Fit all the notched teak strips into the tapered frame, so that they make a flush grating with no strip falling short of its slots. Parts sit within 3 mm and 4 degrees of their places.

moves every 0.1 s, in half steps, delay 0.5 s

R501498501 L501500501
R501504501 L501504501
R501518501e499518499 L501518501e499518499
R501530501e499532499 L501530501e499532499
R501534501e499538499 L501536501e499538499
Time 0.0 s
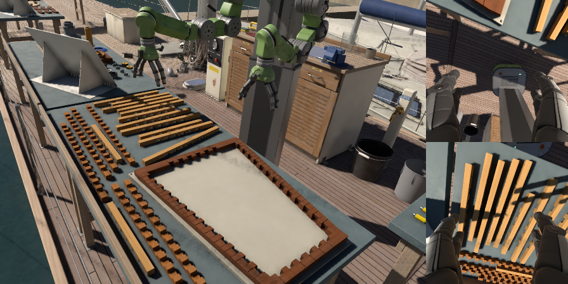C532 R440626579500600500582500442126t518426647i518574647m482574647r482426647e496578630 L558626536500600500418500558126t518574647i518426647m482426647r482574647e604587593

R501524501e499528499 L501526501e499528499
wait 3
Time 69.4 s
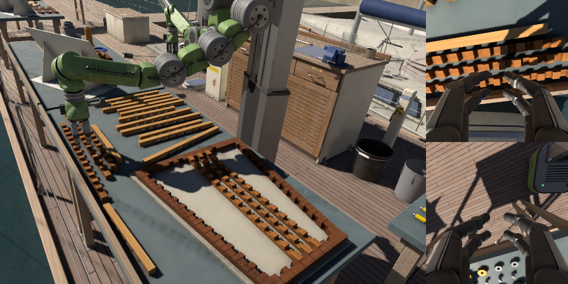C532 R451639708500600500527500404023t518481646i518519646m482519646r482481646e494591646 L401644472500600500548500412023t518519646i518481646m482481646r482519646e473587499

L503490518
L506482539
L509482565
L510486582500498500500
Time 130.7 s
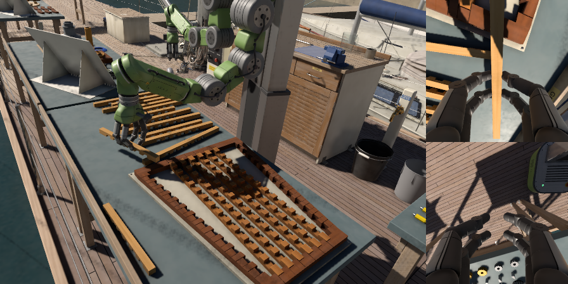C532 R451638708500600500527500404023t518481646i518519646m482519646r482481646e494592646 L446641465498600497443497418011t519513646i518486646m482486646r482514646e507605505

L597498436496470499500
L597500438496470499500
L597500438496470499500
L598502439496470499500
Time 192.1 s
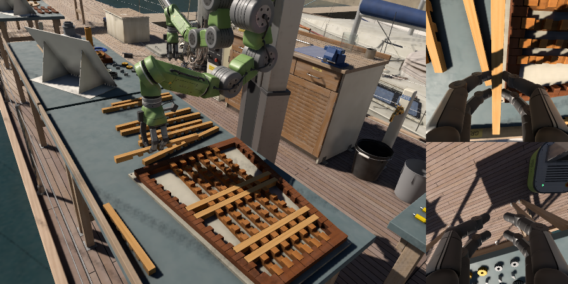C532 R451639708500600500527500404023t518481646i518519646m482519646r482481646e493594646 L466641461504600495558493419011t519513646i518486646m482486646r482514646e522599511

L595504437497500497500
L597504438496500499500
L596506440496500499500
L598506440497500497500i499535479m499536478r499463477
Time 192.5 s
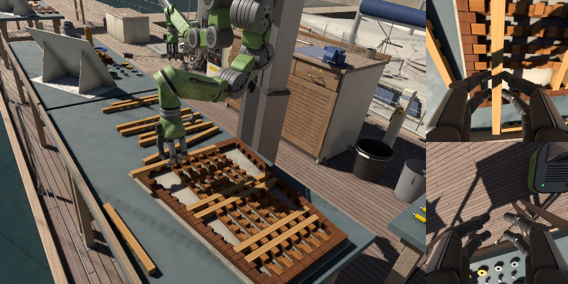C532 R451639708500600500527500404023t518481646i518519646m482519646r482481646e493594646 L483642445504600493558492419011t519513646i518486646m482486646r482514646e526599508

L598508440497500497500
L596508440497500497500
L591510443
L578506451497500497500
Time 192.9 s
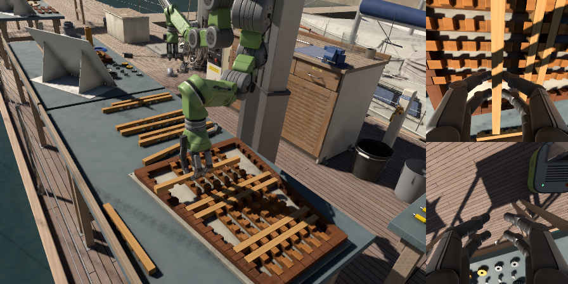C532 R451639708500600500527500404023t518481646i518519646m482519646r482481646e493594646 L502643431505600492558490419011t519513646i518486646m482486646r482514646e530599504

L558504464
L530502482
hold
hold
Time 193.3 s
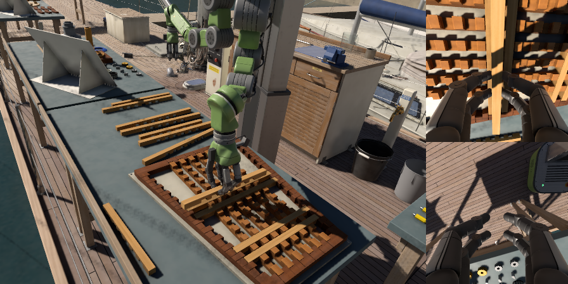C532 R451639708500600500527500404023t518481646i518519646m482519646r482481646e493594646 L522645419506599490558488419011t519513646i518486646m482486646r482514646e534599498

hold
hold
L502500501
L501500502
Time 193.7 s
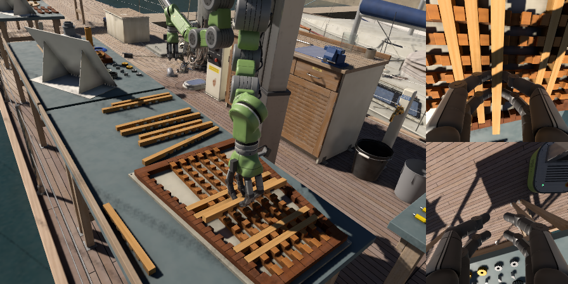C532 R451639708500600500527500404023t518481646i518519646m482519646r482481646e493593646 L534646411507599489558487419011t519513646i518486646m482486646r482514646e536598493

L499500502
hold
hold
hold
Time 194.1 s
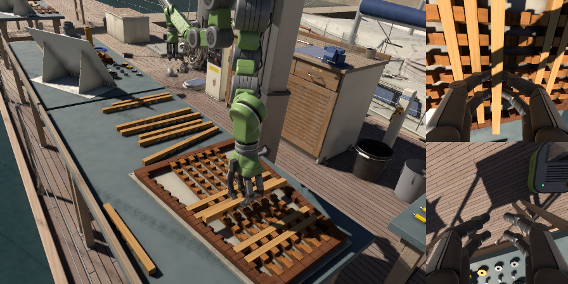C532 R451639708500600500527500404023t518481646i518519646m482519646r482481646e493594646 L535646411507599488557486419011t519513646i518486646m482486646r482514646e536598493

L502502501
L502506501
L502510501499500502500
L502512501
L502510501
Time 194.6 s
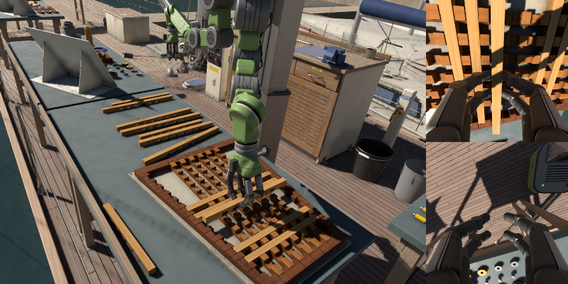C532 R451639708500600500527500404023t518481646i518519646m482519646r482481646e493594646 L534646411507599488557486419011t519513646i518486646m482486646r482514646e536599493

L505506504
L507504504501500498500
L507504504
L503504503503500497500
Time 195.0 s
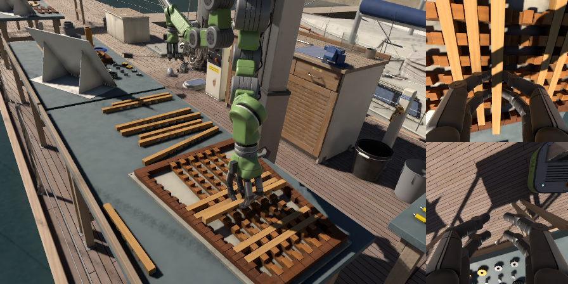C532 R451639708500600500527500404023t518481646i518519646m482519646r482481646e493594646 L534647411507599488557487419011t519513646i518486646m482486646r482514646e536599493

L501504504
L498506506504500501500
L501508502509500507500
L502508499514500510500i499535480m499536478r499463477
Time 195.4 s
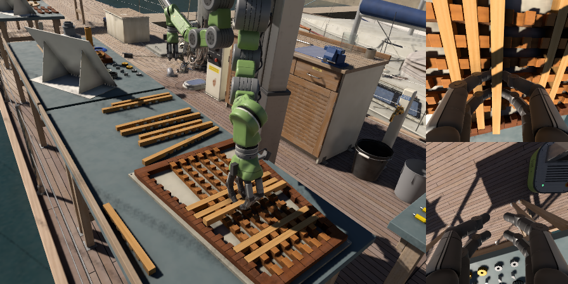C532 R451639708500600500527500404023t518481646i518519646m482519646r482481646e493594646 L535649411507599489558486419011t519513646i518486646m482486646r482514646e537600494

L503510497514500510500
L505512497512500510500
L504506499509500507500i499535480m499536478r499463477
L502502501503500503500i499535480m499536478r499463477
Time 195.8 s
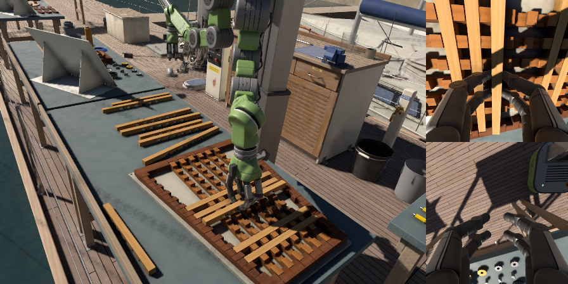C532 R451639708500600500527500404023t518481646i518519646m482519646r482481646e493594646 L535650412508599491558488419011t518513646i518486646m482486646r482514646e536600494

L502500501i499535480m499536478r499463477
Li499535480m499536478r499463477
Lt501477487i499532482m499533481r499466480
L502500501t500489495i499516494m499516493r499483493
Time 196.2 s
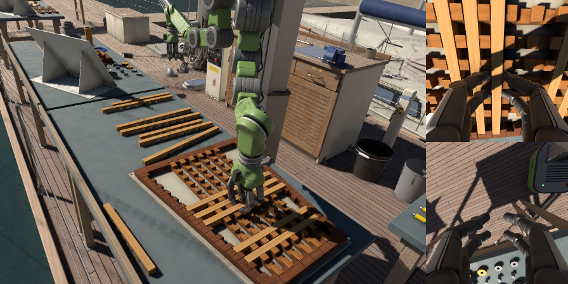C532 R451639708500600500527500404023t518481646i518519646m482519646r482481646e493594646 L535652411501600500558500418011t518513646i518486646m482486646r482513646e537598488

L502502501t499500500i500500501m500500501r500500501
L502500501t499501500i500499500m500499500r500501500
L502500499t500502500i500499500m500499500r500501500
L502498499t500502499i500498499m500498499r500501499
L502496499r500502499
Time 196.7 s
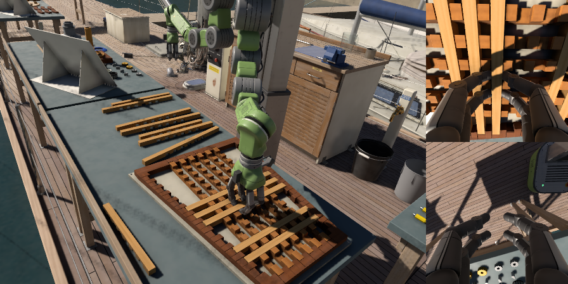C532 R451639708500600500527500404023t518481646i518519646m482519646r482481646e493594646 L535652411500600501558501418011t519513646i518486646m482486646r482514646e538597487

L498480501t500501500i500499499
L490460506m500499500r500501500
L464458523r500502500
L434472544t500501501i500499501
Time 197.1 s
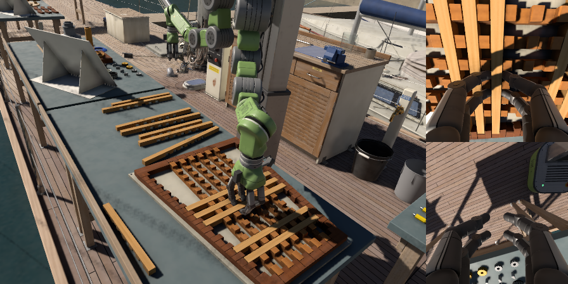C532 R451639708500600500527500404023t518481646i518519646m482519646r482481646e493594646 L535652411500600501558501419016t518516646i518483647m482484646r482516647e538597487

L411484556t500502501m500499501
L405490558i500499501r500501501
L406492559m500499500
L408494559t500501500m500499500
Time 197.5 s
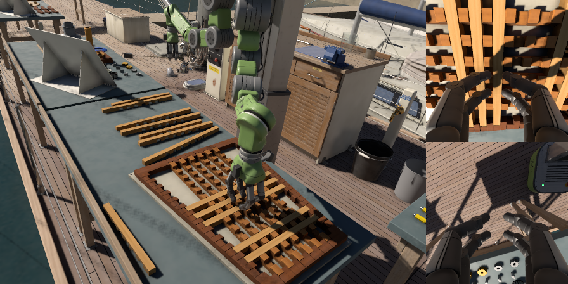C532 R451639708500600500527500404023t518481646i518519646m482519646r482481646e493594646 L534648411500600501558500419019t518517646i518482646m482483646r482517646e537596487

L408494559
L408494559
L410494562
L409496564501500502500
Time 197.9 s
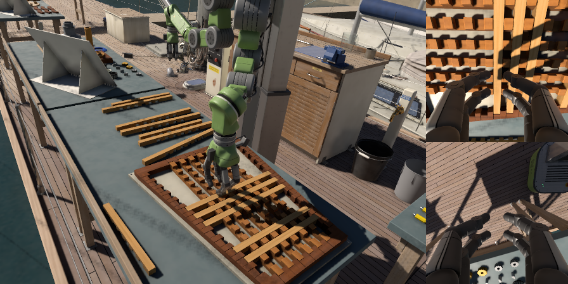C532 R451639708500600500527500404023t518481646i518519646m482519646r482481646e493594646 L518644422501600500558500419021t518518646i518481647m482481647r482519646e533596495

L411496566
L414496569
L417498572
L422498576e482502518
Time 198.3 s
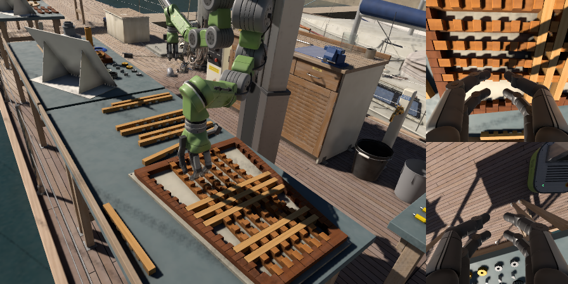C532 R451639708500600500527500404023t518481646i518519646m482519646r482481646e493594646 L498642434501600500558499419022t518519646i518481647m482481646r482519647e529598502

L427498581e484502520
L432496585e486502521
L438498588e486504521
L441496591
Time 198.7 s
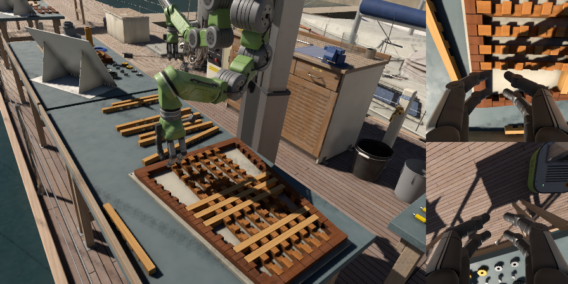C532 R451639708500600500527500404023t518481646i518519646m482519646r482481646e493594646 L479642448501600500558500419023t518519646i518481647m482481646r482519647e525599506

L448498595
L451498598
L459500601
L466500605e493498525
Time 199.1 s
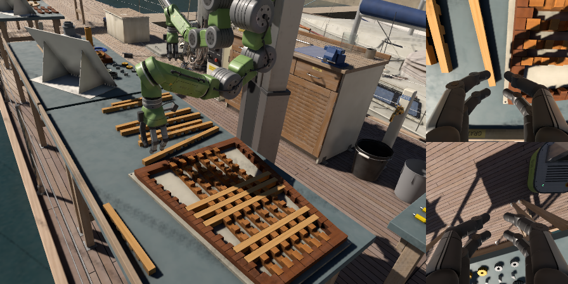C532 R451639708500600500527500404023t518481646i518519646m482519646r482481646e493594646 L461641467501600500558500419023t518519646i518481647m482481646r482519647e521600510

L472500606e495498526
L478498606e493502523
L482500607e493506523
L486498608e493500525
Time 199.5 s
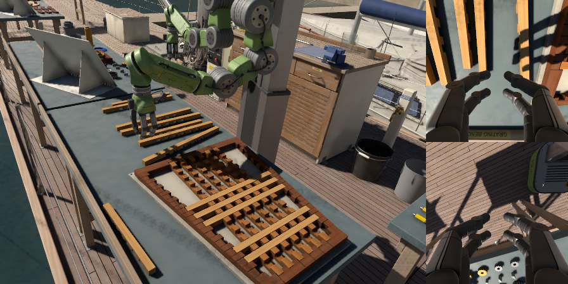C532 R451639708500600500527500404023t518481646i518519646m482519646r482481646e493594646 L450641488500600500558500419023t518519646i518481647m482481646r482519647e518601515

L488500609e491498524
L492500610e490498526
L496502609502498501500e490500528
L499500608
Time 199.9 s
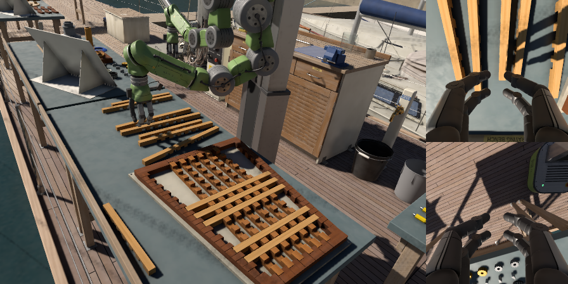C532 R451639709500600500527500404023t518481646i518519646m482519646r482481646e493593646 L444641511500600500558500419023t518519646i518481647m482481646r482519647e517601520

L501502608
L501502608
L501502608
L500502610
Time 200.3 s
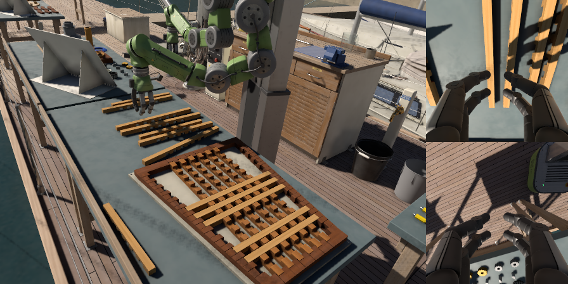C532 R451639708500600500527500404023t518481646i518519646m482519646r482481646e493593646 L441641534500600500558500419023t518519646i518481647m482481646r482519647e515601526

L502504611
L502506609
L501504608501500502500
L501504608
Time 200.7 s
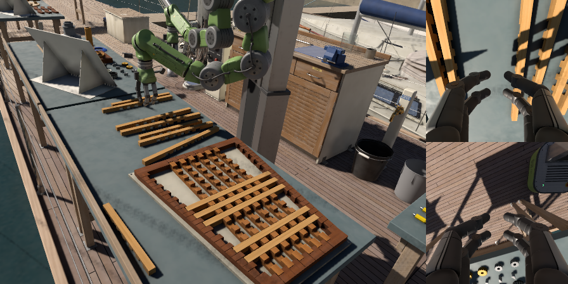C532 R451639708500600500527500404023t518481646i518519646m482519646r482481646e493594646 L441642557500600500559500419023t518519646i518481647m482481646r482519647e511601533

L501504592
L501504571
L499500539
L501498513
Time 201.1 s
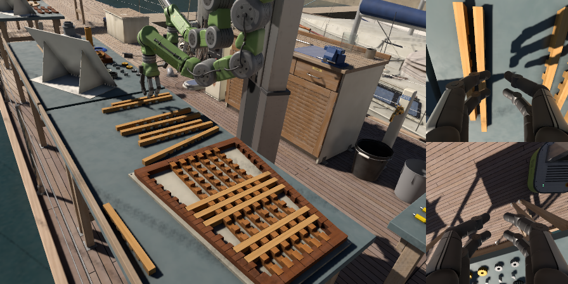C532 R451639708500600500527500404023t518481646i518519646m482519646r482481646e494594646 L441643581500600500559499419023t518519646i518481647m482481646r482519647e506602542

hold
L503500497
hold
L492502492
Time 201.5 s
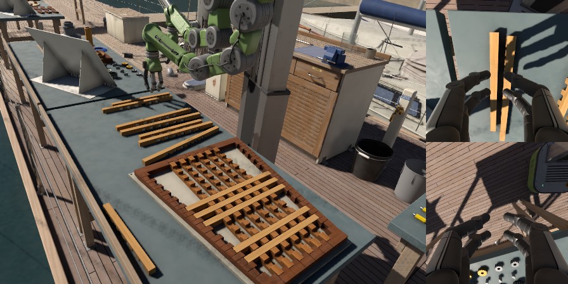C532 R451639709500600500527500404023t518481646i518519646m482519646r482481646e494594646 L441644598500600499559500419023t518519646i518481647m482481646r482519647e501600553

L476508483
L461514470
L448516462
L445518459
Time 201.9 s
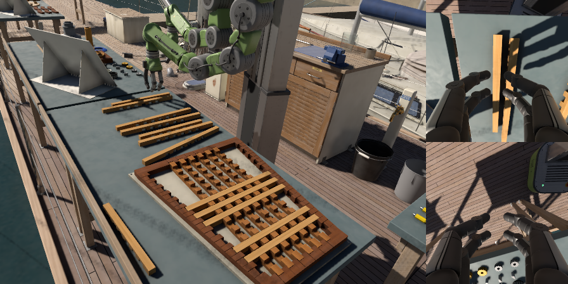C532 R451639708500600500527500404023t518481646i518519646m482519646r482481646e494594646 L441644600499600500559500419023t518519646i518481647m482481646r482519647e501600554

L447520460
L461522470
L480524484
L495518495
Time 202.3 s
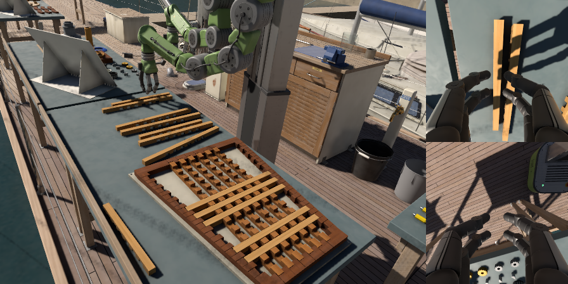C532 R451639709500600500527500404023t518481646i518519646m482519646r482481646e494594646 L436646597500600500559500419023t518519646i518481647m482481646r482519647e498600553

hold
L501500502
L498502506
L493504509
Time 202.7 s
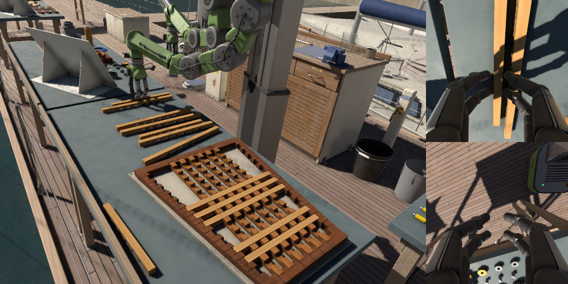C532 R451639708500600500527500404023t518481646i518519646m482519646r482481646e494594646 L424652589500600500559500419023t518519646i518481647m482481646r482519647e492599551

L493504510
L496502507
L502502501
hold
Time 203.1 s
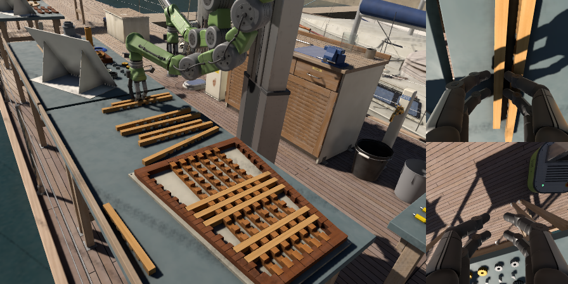C532 R451639709500600500527500404023t518481646i518519646m482519646r482481646e494594646 L424654589500600500559500419023t518519646i518481647m482481646r482519647e491599551

L505500495t500499500i500501500m500501500r500498500
L503500497t500495500i500505500m500505500r500494500
L502502499
Lt500495500i500505500m500505500r500494500
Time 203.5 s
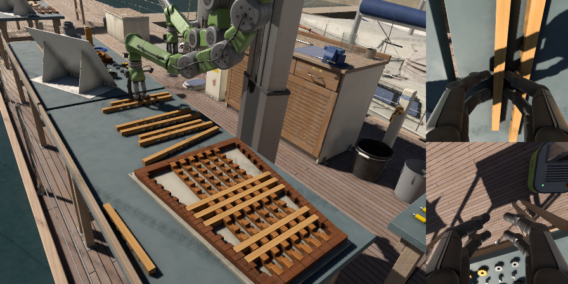C532 R451639709500600500527500404023t518481646i518519646m482519646r482481646e494594646 L422655591500600500559500419023t518520647i518481647m482481646r482519647e489598552

L502500499t500499499i500502499m500502499r500497499
Lt500488495i500518493m500517493r500482492
Lt500479489i500531483m500531483r500469482
L502490499t500473485i500538476m500538476r500462475
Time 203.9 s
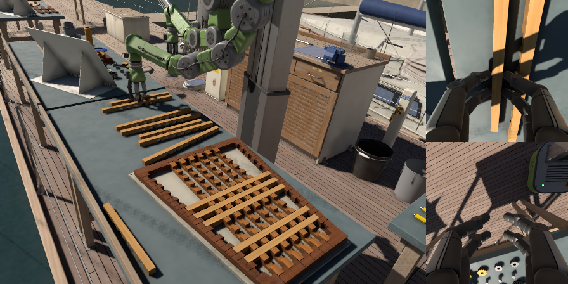C532 R451639708500600500527500404023t518481646i518519646m482519646r482481646e494594646 L423655590499600500559500419020t518518647i518482647m482482646r482517647e490599552

L502476499i500537477m500537477r500463476
L502464499t500475486m500537478r500463477
L502456499
L502456499
L502466499
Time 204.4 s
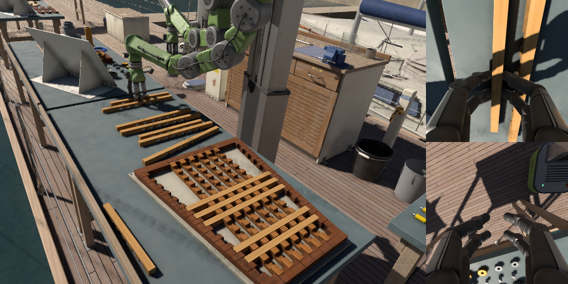C532 R451639709500600500527500404023t518481646i518519646m482519646r482481646e494594646 L422655590500600500559500419012t518514646i518486646m482485646r482513646e490599552

L502480499
hold
hold
hold
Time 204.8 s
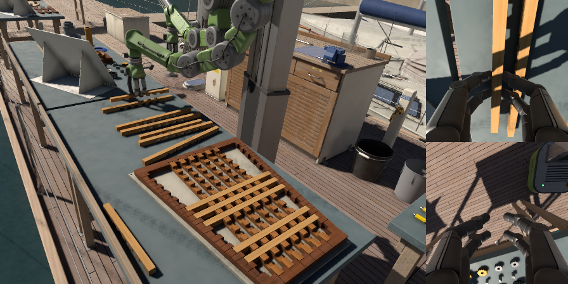C532 R451639708500600500527500404023t518481646i518519646m482519646r482481646e494594646 L423649590499600500559501419011t518514645i518486646m482485646r482513646e490597552

hold
hold
L505496497
hold
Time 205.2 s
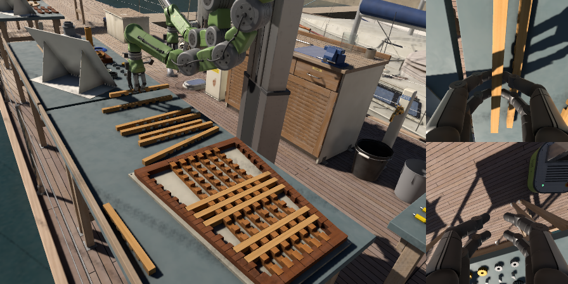C532 R451639708500600500527500404023t518481646i518519646m482519646r482481646e494594646 L422645590499600500559501419011t518514645i518486646m482485646r482513646e489595552

L503498497
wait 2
L510496474
L516494444
L525492413499500498500
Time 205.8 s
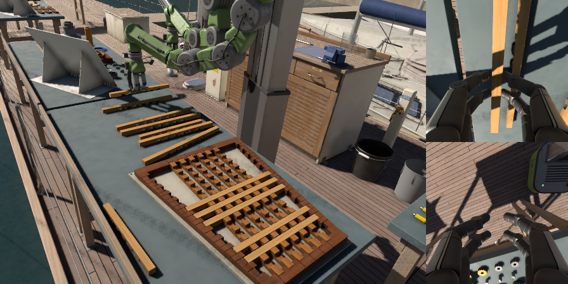C532 R451639708500600500527500404023t518481646i518519646m482519646r482481646e494594646 L423644590499600500559501419011t518514645i518486646m482485646r482513646e489596552

L528492396
L530492388
L530492386
L528492385496500499500
L528494385
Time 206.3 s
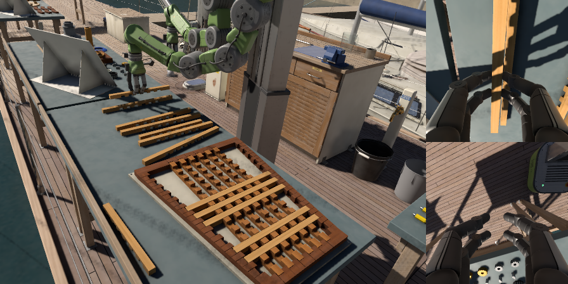C532 R451639709500600500527500404023t518481646i518519646m482519646r482481646e494594646 L424644583499600500559501419011t518513645i518486646m482485646r482513646e492597549

L528496387497500497500
L530496388497500497500
L530496386497500497500
L530498386497498497500
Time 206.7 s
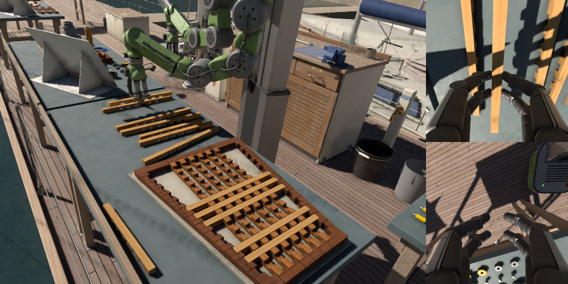C532 R451639708500600500527500404023t518481646i518519646m482519646r482481646e494594646 L430642560500600500559500419011t518514645i518486646m482485646r482513646e500601538

L530498386
L532498386496500499500
L534498387
L534498387496500499500
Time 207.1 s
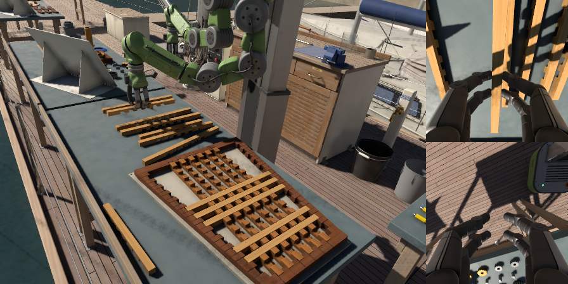C532 R451639708500600500527500404023t518481646i518519646m482519646r482481646e494594646 L436641536501600498559498419011t518513645i518486646m482485646r482513646e508602529

L536498388
L540500389497500497500
L544500390
L549502393496500499500
